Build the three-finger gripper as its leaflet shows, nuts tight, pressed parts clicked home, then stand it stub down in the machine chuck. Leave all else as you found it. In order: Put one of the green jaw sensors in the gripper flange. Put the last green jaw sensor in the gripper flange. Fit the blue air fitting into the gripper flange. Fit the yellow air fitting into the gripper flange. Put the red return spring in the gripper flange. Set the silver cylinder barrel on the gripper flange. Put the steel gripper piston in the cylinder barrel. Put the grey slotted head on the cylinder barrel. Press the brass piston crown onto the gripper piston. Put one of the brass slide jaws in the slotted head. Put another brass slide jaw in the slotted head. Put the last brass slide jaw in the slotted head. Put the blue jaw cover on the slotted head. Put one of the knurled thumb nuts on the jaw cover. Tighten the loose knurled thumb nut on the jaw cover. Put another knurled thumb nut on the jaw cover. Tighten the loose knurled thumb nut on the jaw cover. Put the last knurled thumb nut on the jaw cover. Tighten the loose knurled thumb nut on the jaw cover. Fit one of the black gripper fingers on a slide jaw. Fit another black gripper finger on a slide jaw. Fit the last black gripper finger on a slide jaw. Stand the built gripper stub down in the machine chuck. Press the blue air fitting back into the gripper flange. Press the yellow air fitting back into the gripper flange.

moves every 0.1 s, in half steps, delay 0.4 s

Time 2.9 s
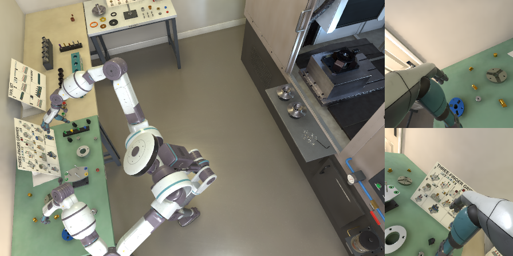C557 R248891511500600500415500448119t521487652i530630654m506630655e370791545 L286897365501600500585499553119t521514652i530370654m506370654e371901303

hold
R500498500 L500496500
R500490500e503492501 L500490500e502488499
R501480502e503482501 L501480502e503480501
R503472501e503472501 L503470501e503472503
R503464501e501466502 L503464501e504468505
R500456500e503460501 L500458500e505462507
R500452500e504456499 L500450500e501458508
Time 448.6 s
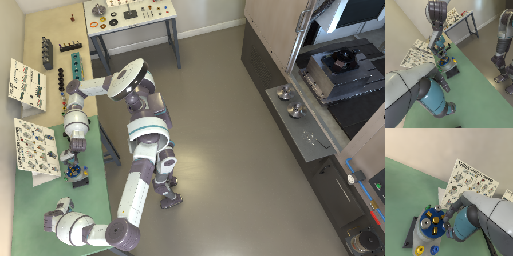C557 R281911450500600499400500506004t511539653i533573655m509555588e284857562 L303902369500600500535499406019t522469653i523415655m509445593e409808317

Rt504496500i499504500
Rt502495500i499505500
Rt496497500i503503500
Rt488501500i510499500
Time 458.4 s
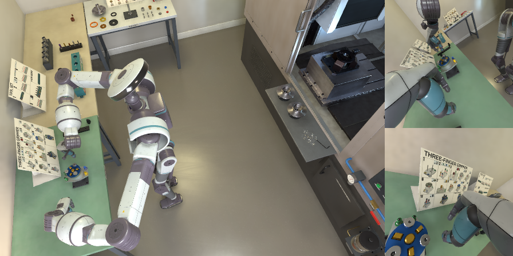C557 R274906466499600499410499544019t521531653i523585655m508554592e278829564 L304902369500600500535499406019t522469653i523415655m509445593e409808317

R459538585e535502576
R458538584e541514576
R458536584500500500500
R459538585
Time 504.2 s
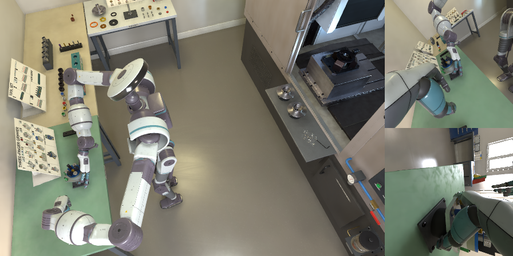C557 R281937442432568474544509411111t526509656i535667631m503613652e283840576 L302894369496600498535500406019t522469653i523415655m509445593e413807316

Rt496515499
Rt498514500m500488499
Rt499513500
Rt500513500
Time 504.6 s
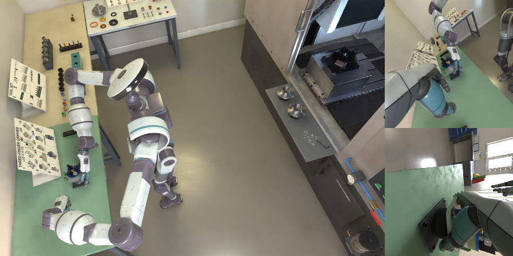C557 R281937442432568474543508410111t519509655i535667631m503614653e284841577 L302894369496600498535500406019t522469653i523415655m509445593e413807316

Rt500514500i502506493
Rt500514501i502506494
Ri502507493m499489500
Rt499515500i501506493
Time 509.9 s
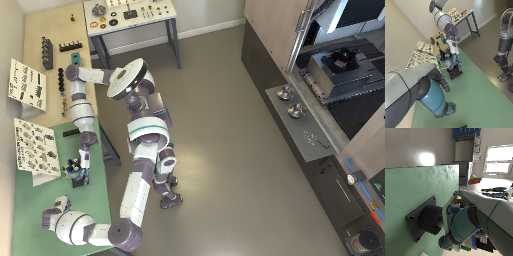C557 R282924444424557470543511411111t523515655i538678619m503616653e286840583 L302894369496600498535500406019t522469653i523415655m509445593e413807316

R504482500 L579538488
R506474500 L597514483500500500500
R507468501 L607498481
R507466501 L607498481
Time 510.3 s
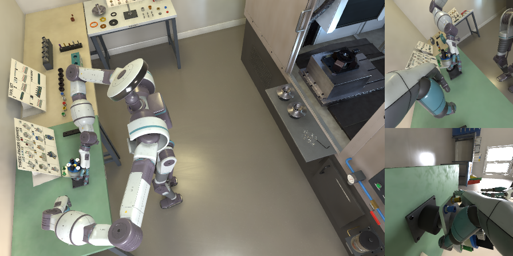C557 R282924444424557470543510410111t523515655i538678619m502615653e286840583 L304896368498600499535499406019t522469653i523415655m509445593e413808316

R505464502 L603500482
R503458501502502499500e489462494 L598502482
R503446501506502498500e487446488 L589500481
R504434499505500496500e488434487 L576500485
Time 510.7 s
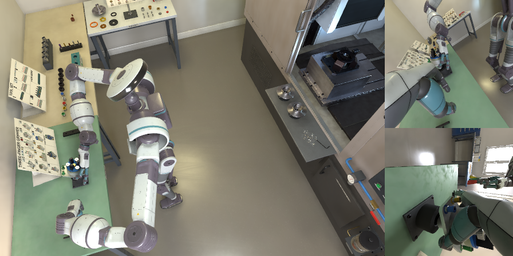C557 R282921444424557470543510410112t523515655i538678619m502615653e286838584 L322901365499600499535499406019t522469653i523415655m509445593e432813316

R504426494505500496500e490428485 L556498488
R503430492505502496500e487428479 L538500493e538516513
R503434486505502496500e487432473 L518498497
R500436478e488436470 L506500500
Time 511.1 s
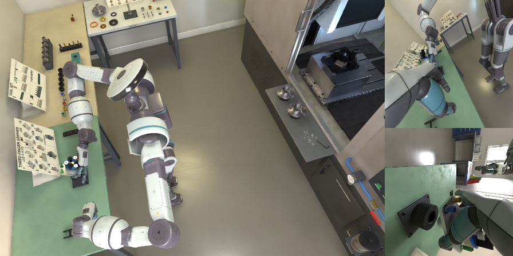C557 R282914444423557471543512410112t523515655i538678619m502615653e284832583 L343901361499600499535499406019t522469653i523415655m509445593e455818320

R499436470502500495500e491440467
R500440468e493446466
R502442462499502496500e491450461
R501448461499502496500e491454456
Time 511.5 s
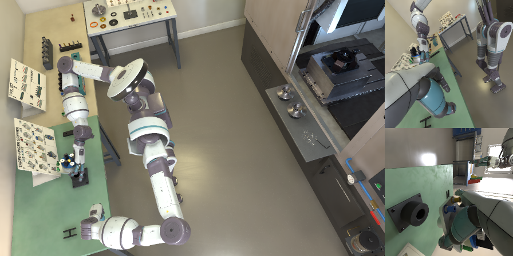C557 R282901442424560474543515411112t523515655i538678619m502616653e282818579 L351901359499600499535500406019t522469653i523415655m509445593e464821323

R501448459e494456457 L503498501
R498446458499500496500e498454458
R500446457e498454458
R501448459500500496500e498458458
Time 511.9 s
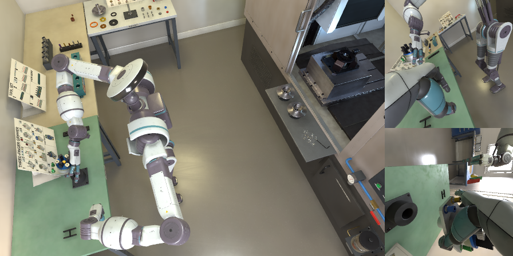C557 R281891435425561475542515411112t523515655i538678619m502616653e279807572 L351901359500600499535499406019t522469653i523415655m509445593e464821323

R503448458500500496500e501458459
R501446459e503456460
R501446459499500496500e506454461
R501450461e506458461
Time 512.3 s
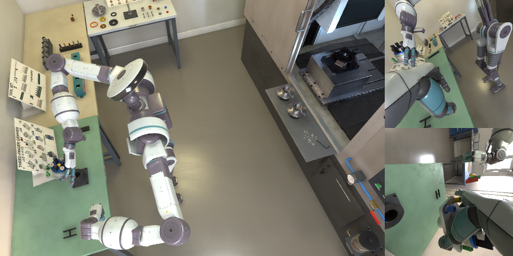C557 R280882426426563475542515410112t523515655i538678619m502616653e278799562 L351901359500600499535499406019t522469653i523415655m509445593e464821323

R501448459497500497500e508456460
R501448459499500496500
R501446459499500496500
R501446459
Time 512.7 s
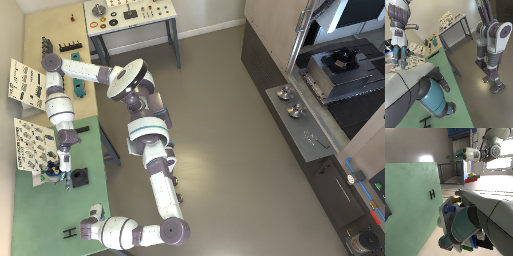C557 R280874417427564476542515411112t523515655i538678619m502616653e278790554 L351901359500600499535499406019t522469653i523415655m509445593e464821323

R503454464
R503458471499500498500
R503466480
R504474488
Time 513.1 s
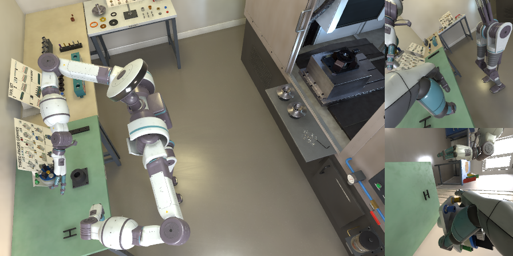C557 R278865407428565477542514410112t523515655i538678619m502616653e279781545 L351901359500600499535499406019t522469653i523415655m509445593e464821323

R505484496
R504486500497500499500
hold
hold
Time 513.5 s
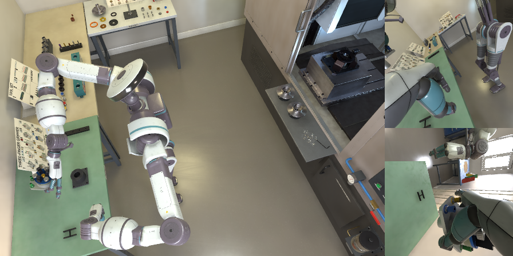C557 R278858400428566477542514410112t523515655i538678619m502616653e280776539 L351901359500600499535499406019t522469653i523415655m509445593e464821323

hold
R505488502
L504498500
R504486505 L505496502
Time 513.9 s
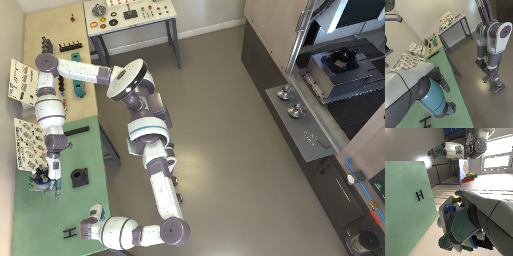C557 R278858399429566477542514410112t523515655i538678619m502616653e281775538 L351901359500600499535499406019t522469653i523415655m509445593e464821323

hold
hold
hold
hold
B498500500
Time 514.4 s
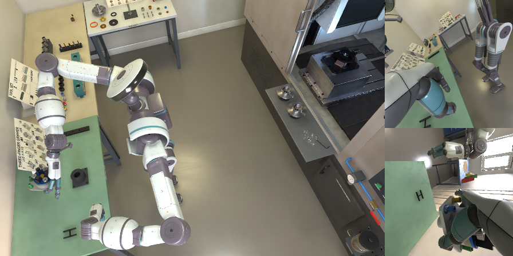C557 R278857400429566477542514410112t523515655i538678619m502616653e281775538 L351901359500600499535500406019t522469653i523415655m509445593e465821323

B491498500
B480496500
B469493500
B460491500
B451490500
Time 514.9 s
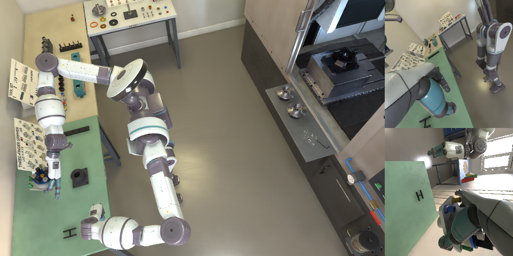C557 R278857400429566477542514410112t523515655i538678619m502616653e281775539 L351901359500600499535500406019t522469653i523415655m509445593e465821323

B444489500
B439487500
B435486500
B433486500
